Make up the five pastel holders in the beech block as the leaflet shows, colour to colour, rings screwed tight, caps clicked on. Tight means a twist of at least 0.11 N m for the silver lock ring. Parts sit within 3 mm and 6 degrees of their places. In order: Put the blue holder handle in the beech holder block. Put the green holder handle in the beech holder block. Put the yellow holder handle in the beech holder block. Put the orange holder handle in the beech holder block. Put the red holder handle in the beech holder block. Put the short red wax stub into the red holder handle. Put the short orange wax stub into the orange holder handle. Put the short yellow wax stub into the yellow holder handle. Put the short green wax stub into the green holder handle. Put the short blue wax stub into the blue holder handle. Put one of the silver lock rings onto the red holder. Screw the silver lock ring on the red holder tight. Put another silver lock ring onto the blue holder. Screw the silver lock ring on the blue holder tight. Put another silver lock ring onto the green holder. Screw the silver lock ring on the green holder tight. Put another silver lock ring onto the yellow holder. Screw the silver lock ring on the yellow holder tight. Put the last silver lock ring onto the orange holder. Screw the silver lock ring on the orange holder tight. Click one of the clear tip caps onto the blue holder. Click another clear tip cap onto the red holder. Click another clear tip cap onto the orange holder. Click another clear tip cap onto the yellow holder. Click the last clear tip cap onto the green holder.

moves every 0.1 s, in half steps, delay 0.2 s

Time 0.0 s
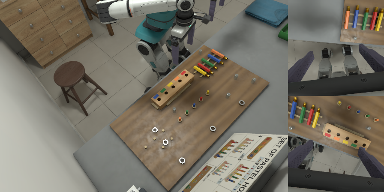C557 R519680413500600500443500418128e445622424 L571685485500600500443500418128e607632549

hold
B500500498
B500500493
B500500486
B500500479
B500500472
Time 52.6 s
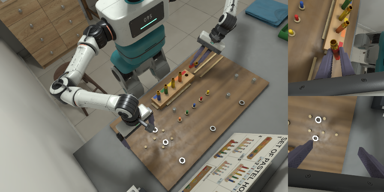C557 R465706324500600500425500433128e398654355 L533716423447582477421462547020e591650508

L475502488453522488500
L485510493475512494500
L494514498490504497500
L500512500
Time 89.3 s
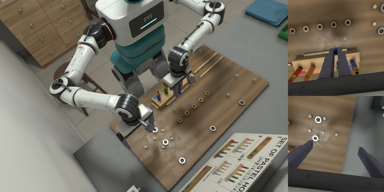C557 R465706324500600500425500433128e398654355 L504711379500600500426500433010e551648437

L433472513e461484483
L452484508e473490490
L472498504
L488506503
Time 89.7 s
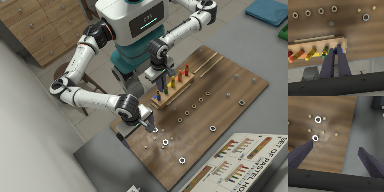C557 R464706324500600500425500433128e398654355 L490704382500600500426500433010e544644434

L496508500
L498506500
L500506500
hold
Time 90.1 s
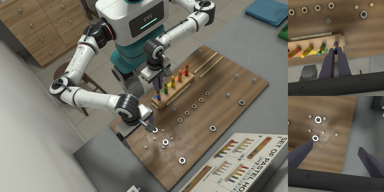C557 R465706324500600500425500433128e398654355 L487705382500600500426500433010e542644433

hold
hold
L498502502
L496506504
L494508506
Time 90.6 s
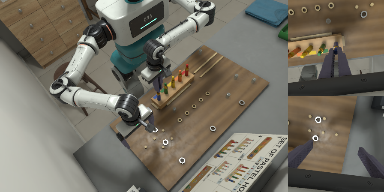C557 R465706324500600500425500433128e398654355 L487706382500600500425500433010e542645433

L494508506
L496508504
L498510502
L500510500
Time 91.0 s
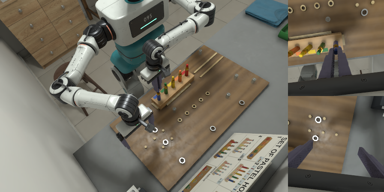C557 R465706324500600500425500433128e398654355 L486707384500600500426500433010e542646433

L500510500
L500512500
L500512500
L500512500
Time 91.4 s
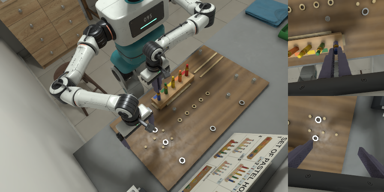C557 R465706324500600500425500433128e398654355 L486709384500600500425500433010e543647433

L500512500
L500508500
L500504500
hold
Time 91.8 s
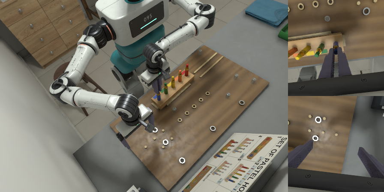C557 R465706324500600500425500433128e398654355 L486712384500600500425500433010e543648433

hold
L500502500500500500510
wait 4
L500500500
L500490500
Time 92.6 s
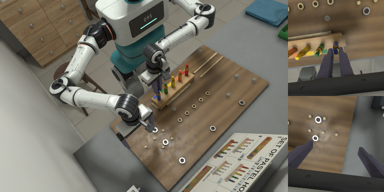C557 R465706324500600500425500433128e398654355 L486712384500600500425500433020e543649433

L502472500
L518464499500498500500
L548472496500496498500
L580486494500494498520
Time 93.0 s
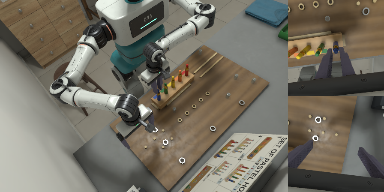C557 R465706324500600500425500433128e398654355 L486710384500600500425500433020e543647433

L606508492500494498500e561500533
L618524493498492498500
L620530492498492496500
L620534490498492496500
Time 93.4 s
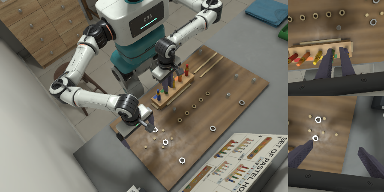C557 R465706324500600500425500433128e397654355 L502707382501600500428500430026e552646438

L620534490498490496500
L620534492498490496500
L618534493498492496500e535514531
L620534490498492496500e528510528
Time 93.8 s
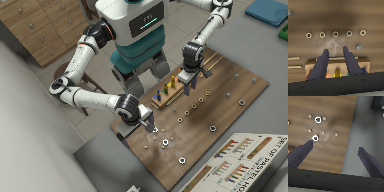C557 R465706324500600500425500433128e397654355 L528714380503600498433500426040e565650446

L620532490498492496500
L620534490498492496500
L618534491498490496500
L616534491496490496500
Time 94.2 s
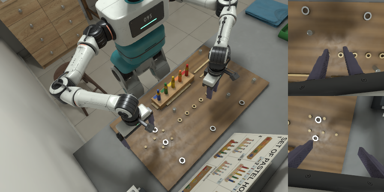C557 R465706324500600500425500433128e397654355 L555721378505600497438501422040e571653453

L612536491496492496500
L596536492498494496500
L568530493498496498500
L540522495498498498500
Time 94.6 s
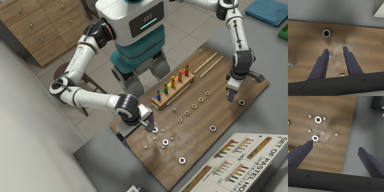C557 R465706324500600500425500433128e397654355 L580729376507600495443500418040e573658455

L518516497
L508510495
L502504498
hold
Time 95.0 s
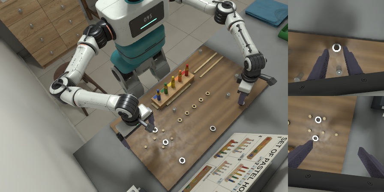C557 R465706324500600500425500433128e398654355 L591735375508600495445500417040e571662453

hold
hold
L502516496
L502530494
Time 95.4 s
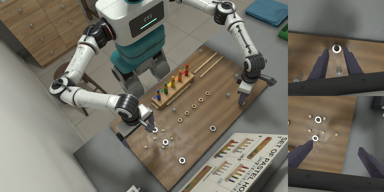C557 R465706324500600500425500433128e398654355 L591735375508600495445500417040e571662452

L500530494
L502518496500498500478
L502508500
L500504500
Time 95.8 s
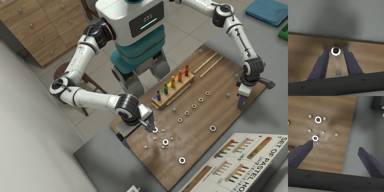C557 R465706324500600500425500433128e398654355 L591740374508600495445500417040e569664451

L500502500
hold
hold
hold
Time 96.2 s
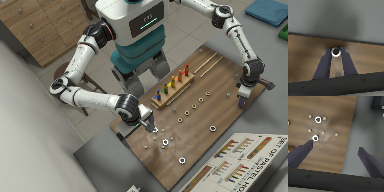C557 R465706324500600500425500433128e398654355 L591741374508600495446500416026e568665450

hold
L494482502e509484509
L487462509500496500500e520472519
L466444527500488502500e535468535
L441438545500478504500e544466555
L422438556500472506500e543466557
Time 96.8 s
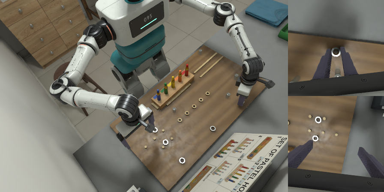C557 R465706324500600500425500433128e398654355 L589736376509599495448500415026e573660455

L413446563500470506500e534472553
L409452565502468506500e526474546
L407454568503466508500
L407452568503466508500
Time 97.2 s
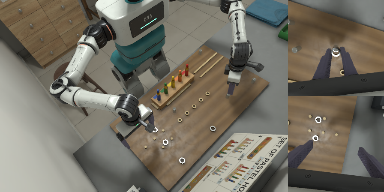C557 R465706324500600500425500433128e398654355 L574724386507600495464498407026e580655464

L405454568503466508500
L405454566504466506500e505472516
L407456566504466506500
L411458565504468506500
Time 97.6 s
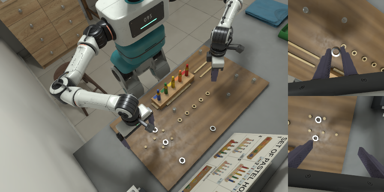C557 R465706324500600500425500433128e398654355 L554714401504600496488497401026e583650471

L417464561502470506500
L434478547502476506500
L452490532502484504500
L473500516502492502500
